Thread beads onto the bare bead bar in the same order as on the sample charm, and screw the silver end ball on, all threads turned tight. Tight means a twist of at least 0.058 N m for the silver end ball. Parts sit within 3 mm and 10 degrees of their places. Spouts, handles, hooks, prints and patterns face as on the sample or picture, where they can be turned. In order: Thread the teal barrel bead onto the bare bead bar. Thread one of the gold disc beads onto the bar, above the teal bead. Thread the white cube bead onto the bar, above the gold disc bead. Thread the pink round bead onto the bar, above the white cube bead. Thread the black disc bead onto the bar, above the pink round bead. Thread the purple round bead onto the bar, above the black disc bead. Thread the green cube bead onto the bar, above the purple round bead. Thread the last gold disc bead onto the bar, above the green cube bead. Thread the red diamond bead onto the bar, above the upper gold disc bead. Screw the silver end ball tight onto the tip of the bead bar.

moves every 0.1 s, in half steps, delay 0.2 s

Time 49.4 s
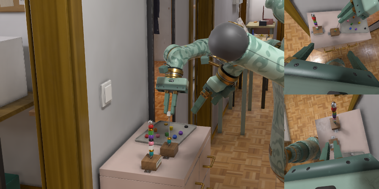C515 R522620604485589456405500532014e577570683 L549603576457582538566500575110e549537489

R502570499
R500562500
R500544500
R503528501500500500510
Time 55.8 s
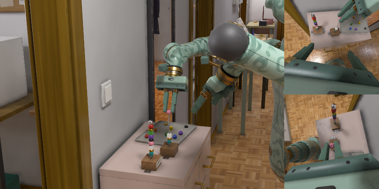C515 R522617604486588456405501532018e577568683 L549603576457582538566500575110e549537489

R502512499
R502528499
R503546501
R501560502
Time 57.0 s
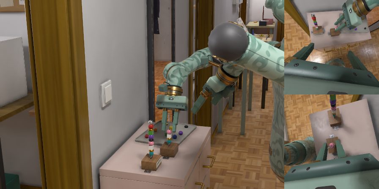C515 R522635604486588456405501531028e577578683 L549603576457582538566500575110e549537489

R508496519
R515494541
R525494570
R532498592
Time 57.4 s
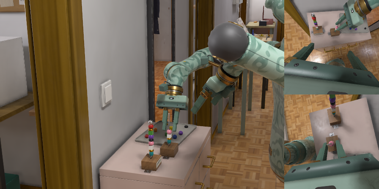C515 R523635607486588456405501532028e578578684 L548603576457582538566500575110e549537489

R536504601
R536510601
R536514601
R534514602
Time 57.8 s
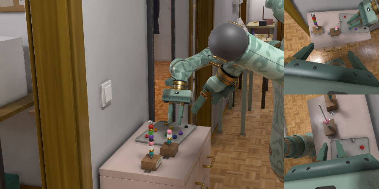C515 R530635626485588455405500532028e591577695 L549603576457582538566500575110e549537489

R535514604
R536514601e568490527
R535516599
R533518596
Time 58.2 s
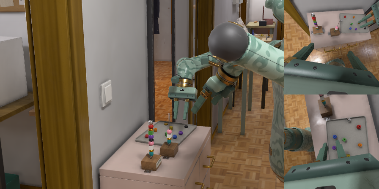C515 R537639649486588455405501532028e607577704 L549603576457582538566500575110e549537489

R529528584
R523536567
R514534536503500501500
R506528513
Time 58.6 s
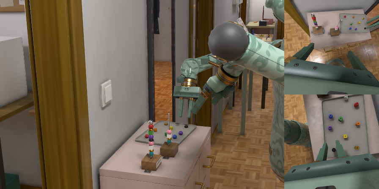C515 R544644668486588455405501532028e619576708 L549603576457582538566500575110e549537489

R501514502
hold
hold
hold
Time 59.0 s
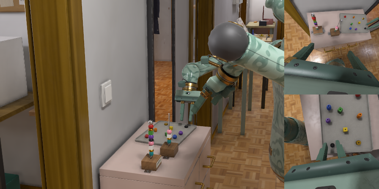C515 R545649671486588455405500531028e621578708 L549603576457582538566500575110e549537489

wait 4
R502514499
R502528496
R502528496
R502522499
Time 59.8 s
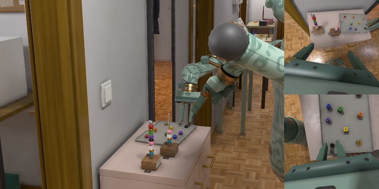C515 R545651671485588456405500531028e621578708 L549603576457582538566500575110e549537489

hold
hold
hold
R502500499500500500485
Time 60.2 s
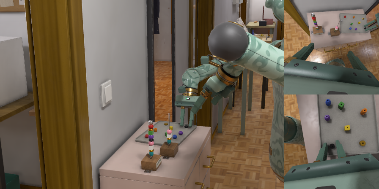C515 R545654671486588456405500531028e620580708 L549603576457582538566500575110e549537489

hold
hold
hold
R500488500500500500495
R500466500
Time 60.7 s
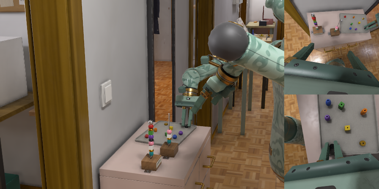C515 R545654670485588456405500531016e620580708 L549603576457582538566500575110e549537489

R499440491
R492414474
R483412449
R475426426
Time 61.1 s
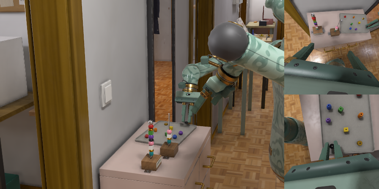C515 R545648670485588456405500532016e621578708 L549603576457582538566500575110e549537489

R470440412e449482488
R467446407
R467446404
R469446403498500501500
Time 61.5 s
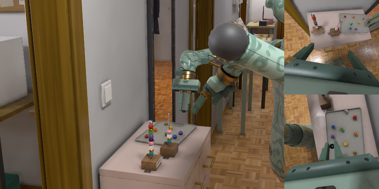C515 R540631656486589456405500531016e615574707 L549603576457582538566500575110e549537489

R468448406
R467448404
R466454402
R468460401e428476449
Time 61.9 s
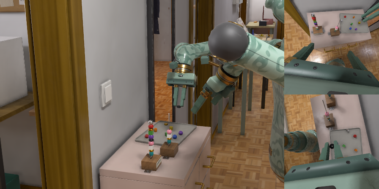C515 R534622638486589456405500532016e600570701 L549603576457582538566500575110e549537489

R469474403e433480446
R470492412
R477508433
R488516460
